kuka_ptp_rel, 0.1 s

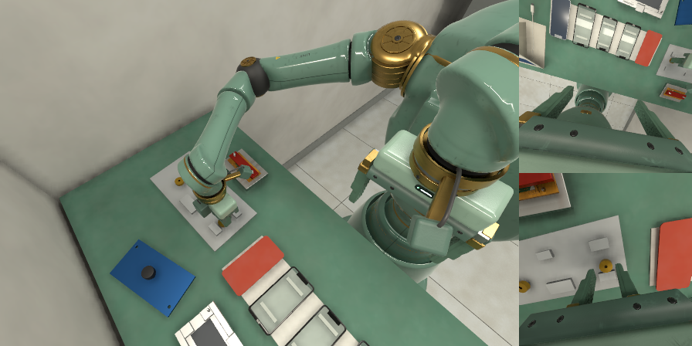R joints 73 57 -65 94 112 -112 -111, 519 -358 50, 0 0 -100, 0 100 0, 36. L joints 136 3 -94 87 160 -110 118, 409 -52 326, 0 0 -100, 0 -100 0, 110. Torso joints 260. Base. Camera 629 -62 657, -37 -44 -82, -72 69 -5

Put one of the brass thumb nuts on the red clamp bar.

R: PTP_REL {A1 -0.84, A2 -0.25, A3 0.03, A4 -0.34, A5 -1.08, A6 1.02, A7 -0.63}
L: PTP_REL {A1 0.05, A2 0.00, A3 0.02, A4 0.07, A5 0.01, A6 0.02, A7 0.05}
